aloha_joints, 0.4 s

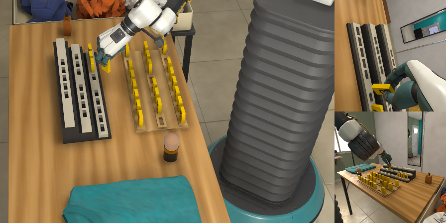R joints -13 38 98 -1 -57 24, 378 -522 134, -9 -42 -90, 97 -24 2, 6, tips 15 36 124, 24 58 125, 6 57 125, -10 42 56, -22 42 51. Torso joints 448. Base. Camera 1541 267 1322, -64 -30 -71, -48 87 6
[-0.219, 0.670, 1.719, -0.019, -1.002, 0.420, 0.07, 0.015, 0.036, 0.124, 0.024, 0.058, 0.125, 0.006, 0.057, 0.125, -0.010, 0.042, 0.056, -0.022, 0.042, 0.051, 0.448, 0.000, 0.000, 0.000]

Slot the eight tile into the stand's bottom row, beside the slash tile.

[0.062, 0.513, 1.275, -0.275, -1.157, 0.773, 0.00, 0.015, 0.047, 0.120, 0.023, 0.053, 0.123, 0.006, 0.051, 0.122, -0.011, 0.042, 0.057, -0.021, 0.042, 0.051, 0.448, 0.000, 0.000, 0.000]
